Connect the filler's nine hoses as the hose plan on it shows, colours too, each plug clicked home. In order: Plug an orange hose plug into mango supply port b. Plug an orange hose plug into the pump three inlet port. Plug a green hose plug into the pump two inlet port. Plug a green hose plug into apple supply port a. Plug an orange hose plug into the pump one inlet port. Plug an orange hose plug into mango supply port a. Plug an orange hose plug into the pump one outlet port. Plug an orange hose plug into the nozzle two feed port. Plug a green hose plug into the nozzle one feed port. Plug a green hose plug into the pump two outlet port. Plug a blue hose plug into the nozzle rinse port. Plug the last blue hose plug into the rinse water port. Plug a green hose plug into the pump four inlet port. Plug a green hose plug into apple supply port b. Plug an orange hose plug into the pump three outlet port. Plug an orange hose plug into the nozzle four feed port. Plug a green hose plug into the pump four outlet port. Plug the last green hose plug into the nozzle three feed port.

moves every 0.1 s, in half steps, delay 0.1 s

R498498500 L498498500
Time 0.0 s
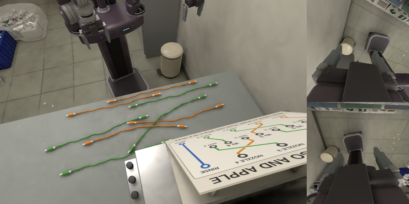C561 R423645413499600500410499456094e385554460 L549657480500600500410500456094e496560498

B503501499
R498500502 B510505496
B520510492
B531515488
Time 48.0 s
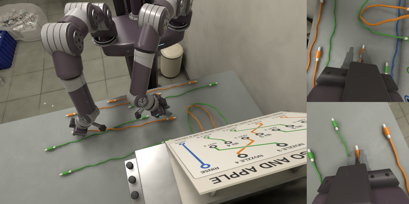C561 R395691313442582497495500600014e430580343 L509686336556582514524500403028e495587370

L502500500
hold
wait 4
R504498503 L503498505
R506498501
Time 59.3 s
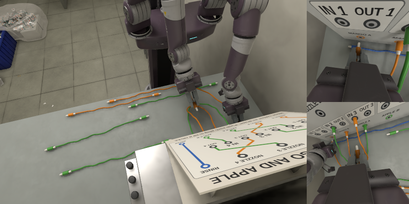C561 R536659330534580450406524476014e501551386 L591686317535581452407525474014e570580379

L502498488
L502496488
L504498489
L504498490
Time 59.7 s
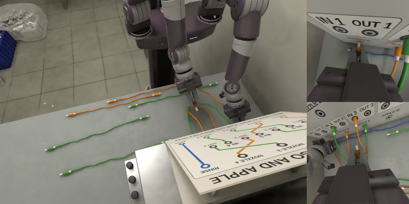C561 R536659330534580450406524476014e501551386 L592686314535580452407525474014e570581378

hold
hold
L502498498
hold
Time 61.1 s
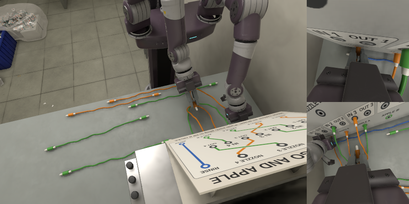C561 R536659331534579449406524476014e501551386 L593686311535581452407525474014e571583377

L507490481498500500500
L507490483498500500500
L506492487
L503494492
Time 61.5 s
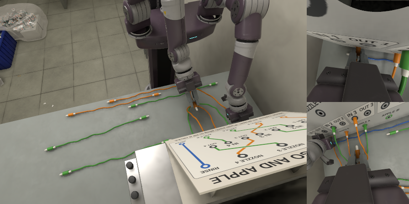C561 R536659331534579450406524476014e501551386 L593686310534582454406524475014e571583377

L502494498
L501496504
hold
R499496504 L499496504
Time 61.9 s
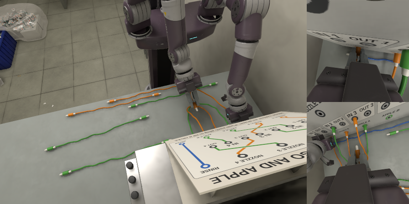C561 R536659330534580450406524476014e501551386 L593686311534581452406524474014e571582377

hold
hold
hold
L501496504500500500511
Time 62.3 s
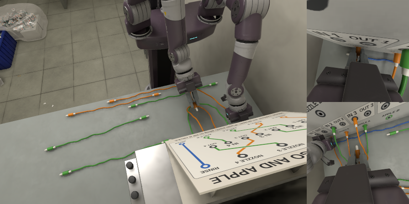C561 R536659330534580450406524476014e500551386 L593686311534581452407524474014e571582377

hold
hold
hold
L497498504
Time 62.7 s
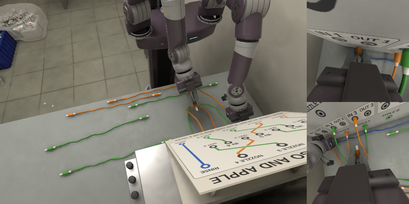C561 R536659330534580450406524476014e500551386 L593686311534581452406524474025e571582377

L497496504
L494486511500498500500
L486470520
R501498516 L480450533498498502500
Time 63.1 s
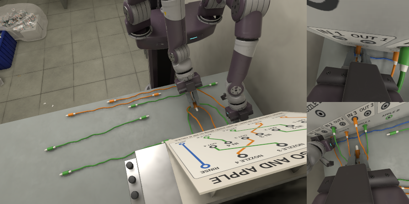C561 R537659330534580450406524476014e500551386 L591683313535581452407524473025e570579378

R504498539 L478434547497496504500
R509498568500500498500 L492430561497492506500
R515498592 L518442574497490508500
R527500602 L541456584496488510500
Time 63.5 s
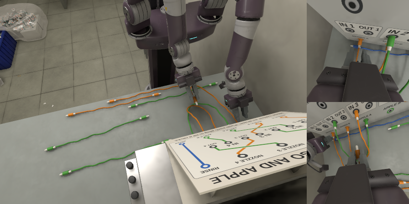C561 R538659342534579449406525476014e502548392 L590670324534581452407520469025e569564388

R544500601 L550464586496486510500
R562500588 L554466586496486511500
R582500569 L555468584494486511500
R597500549 L553466584494486509500
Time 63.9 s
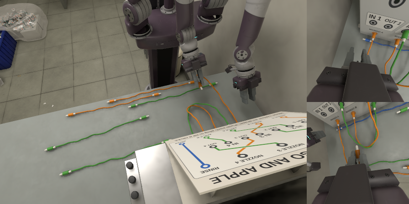C561 R550659360533579449406524476014e511548403 L601663341532581451409512460025e577555400

R606498530 L552466586496486510500
R607498504 L552466586496486510500
R602498475 L551468584496486510500
R590496446 L543472572496488510500
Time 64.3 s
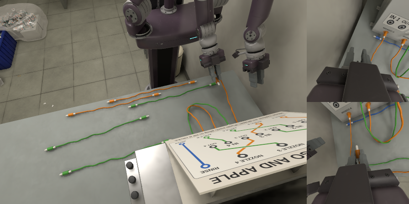C561 R571659361533580449406524476014e523552405 L612656358531582451413504451025e581548416

R574496423 L533478554497490506500
R560496409 L520486536499494504500
R555494402 L509492518
R553498403
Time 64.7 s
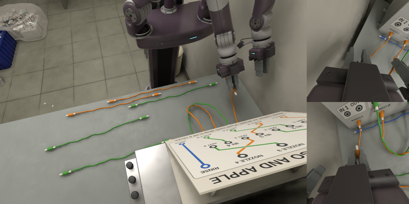C561 R585660344533580450406524476014e528559396 L616653366530582451415499448025e582546424

R550506409
R544520422
R537538439
R527540450
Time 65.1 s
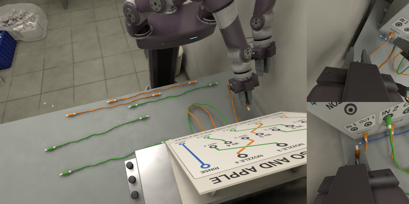C561 R594665329533580450406524477014e533572387 L617653366530582451415500447025e582546424

R519526457
R510510465
R504502478
R500498490
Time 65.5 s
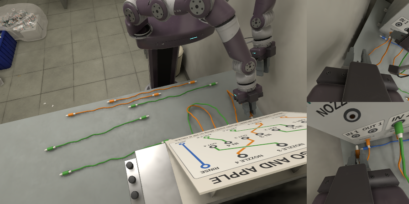C561 R597669322533580450406524476014e535579383 L617653366530582451415500447025e582546424

hold
R498498500
hold
hold
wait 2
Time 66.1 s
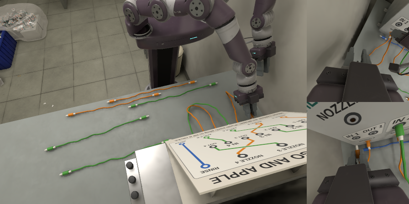C561 R598669322534580450406524476014e535579383 L617653366530582451415500447025e582546424

hold
R496498501 L496498501
hold
R496498501
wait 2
R498494489
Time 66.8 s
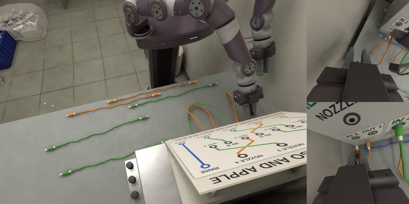C561 R597669322534580450406524476014e535579383 L617653366530582451415500447025e582546424

R500492476
R500494474
R502496478498500498500
R503496480
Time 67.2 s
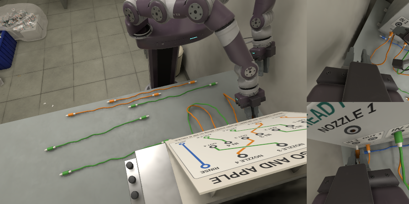C561 R598669317534579449406525476014e534582381 L617653366530582451415500447025e582546424

R503496480 L498496502
R503496480498500500500
R502494476496502499500
R505494472494502497500
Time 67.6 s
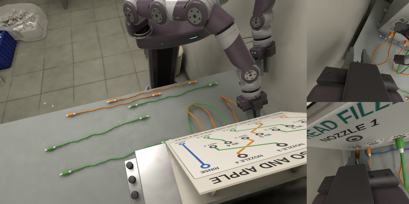C561 R599669313534579449406524476014e534585379 L617653367530582451415500447025e582546424

R505494472
R505492472
R501492480498500500500
R501490480
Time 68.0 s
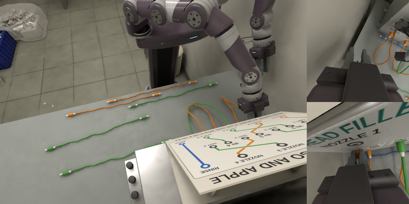C561 R599669312534580450406525476014e534587378 L617653367530582451415500447025e582546424

R501488482498502498500
R500490486
R499492492
R496496497
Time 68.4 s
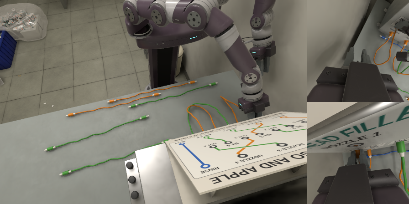C561 R599669312534580451406525476014e534586378 L617653366530582451415500447025e582546424

R496496501
R495498503
hold
hold
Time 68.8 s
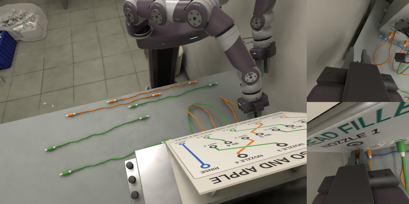C561 R599669312534579449406525476014e534585379 L617653366530582451415500448025e582546424

R496498501500500502511
hold
hold
R497496504
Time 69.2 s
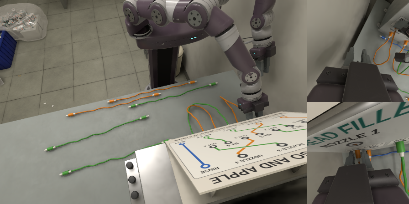C561 R599669312534579449406525476025e534585379 L617653366530582451415500447025e582546424

hold
R495494503
R493490505
R487474516500504500500
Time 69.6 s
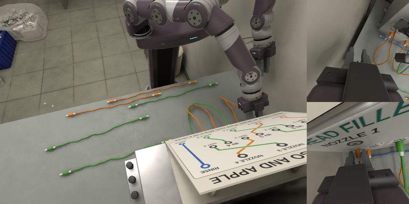C561 R599668313534579449406525476025e534584379 L617653366530582451415500447025e582546424

R477458529502506500500
R458444542502510500500
R437444548502514502500
R411466544503522505500
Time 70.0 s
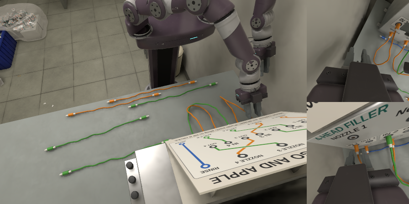C561 R591658320530580447405524482025e530570385 L617653366530582451415500447025e582546424

R392492537503528505500
R384510529503530505500
R382514527503530507500
R380516526505530507500
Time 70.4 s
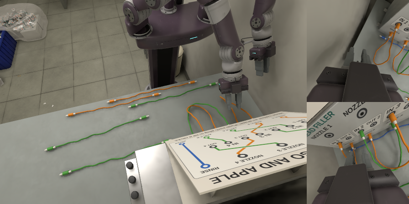C561 R569658326517581444402522502025e523559388 L617653366530582451415500448025e582546424

R380516528505532507500 L495498503500498500500
R382514529503532505500 L481502505500492500500
R382514529503532507500 L462508510500484500500
R380516528505530507500 L443514515500474500500
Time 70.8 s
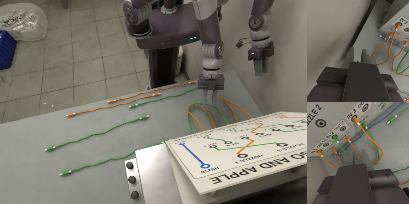C561 R546660331503583444404519523025e517554389 L613654367532582453418499443025e580546423

R380516526505530507500 L432518519500466498500
R382514527503532505500e475486490 L425520522500464498500e474500475
R380514528503532507500 L423522525500462500500
R381514531503532507500 L423520525498462500500
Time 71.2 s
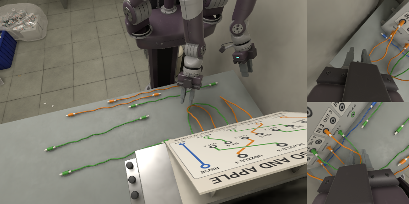C561 R522663336488584447411515543025e511551387 L599658371544582463435500424025e571546416

R381516531503532507500 L423522525500462500500
R381514531503530507500 L425522524500462502500
R381514531503530507500 L423522524500462502500
R383512531503532507500 L423522524500464500500
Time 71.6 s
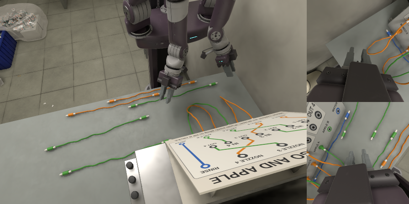C561 R498666341475584453421511561025e503551384 L583663376553582476458500409025e556550408

R385512531503532505500 L423522524500464502500
R385512531503530505500 L423522524500462502500
R385514531503530507500 L423522524500462502500
R385512531503532507500 L421522523500462502500
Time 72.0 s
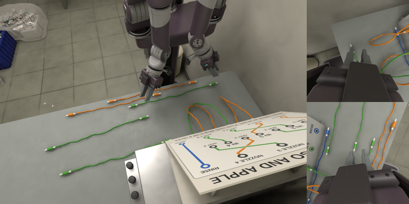C561 R475669347463585461436507576025e493552379 L567667381557581490483500401025e542555404

R385512533503532507500 L421522523500462502500
R387512534503530507500 L421524523500462502500
R387512534503530507500 L425528522500462502500
R387510534503532507500 L444546519500466502500
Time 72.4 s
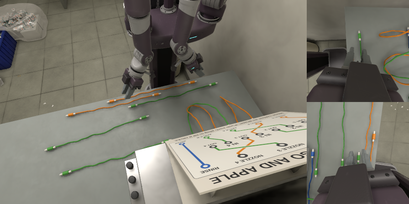C561 R451672353453584472453504588025e478555375 L550672386558581506510500400025e531562402

R393514533503530507500 L463564512499472504500
R414534528503526507500 L483566505499480504500
R442556521503522507500 L496552501497488504500
R471562513501516504500 L502530500498494502500
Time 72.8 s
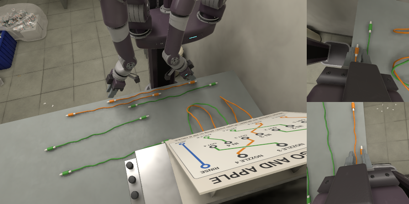C561 R433679358447583483471500596025e465562369 L545685388556581515525500403025e526573397

R490552509499510504500
R499528506500504502500 L502500500
R501508504
hold
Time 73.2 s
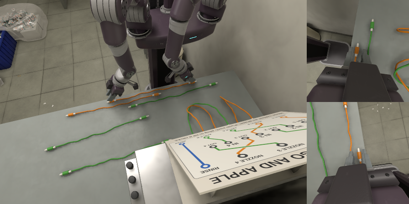C561 R432687358445582486475500597025e464570365 L545686387556582515526500403025e526574396

hold
hold
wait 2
R506498501 L506500503
hold
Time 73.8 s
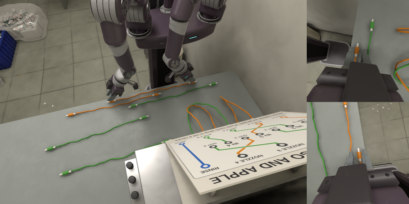C561 R432687358445582486475500597025e464570365 L545686387556582515526500403025e526574396

hold
hold
R505514505 L504514503
R509530506 L507530505
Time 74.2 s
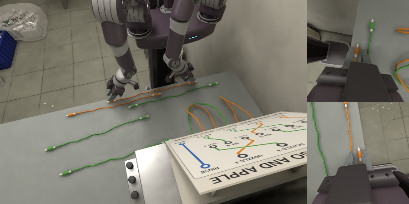C561 R433688358445582486475500597025e465571364 L546687388556582515525500403025e526575396

R510534504 L507534505
R508528503 L506530503500500502500
R503524505 L503526505
R502520502 L501522504
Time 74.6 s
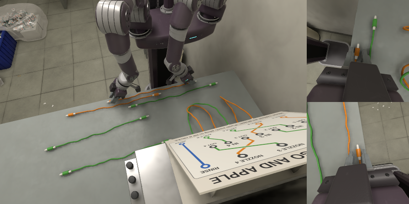C561 R434695359445582486475500597025e466578361 L547694388555582515526500403025e525581394

R501512504 L500512502
hold
Re500504490
hold
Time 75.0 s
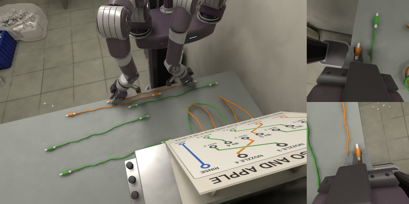C561 R434696359445582486475500597025e465580360 L547696388555582515526500403025e525582393

R502498502500500502475 L502500502500500500475
hold
R502498502
hold
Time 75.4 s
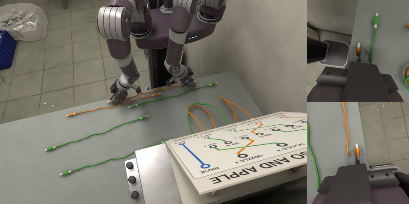C561 R434696359444582486475500597014e466580359 L547696388555582515525500403014e525582393

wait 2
R502488502 L502488502500502500500
R504470503500498500500 L500470502500504500500
R510444500500494500500 L498446498502510500500
R521418495500488500500 L502422490502518498500
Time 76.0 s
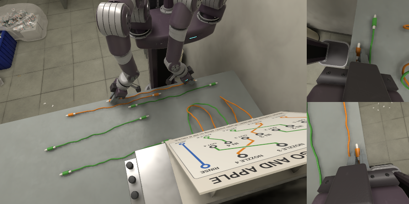C561 R435691359444582484473500596014e467574362 L546690388556582513522501402014e525577395

R539414484500482500500 L510422475505526497500
R558430471500476500500 L523442461505532495500
R572448457500470500500 L533462449505536495500
R579456453500468500500 L536472443505538495500
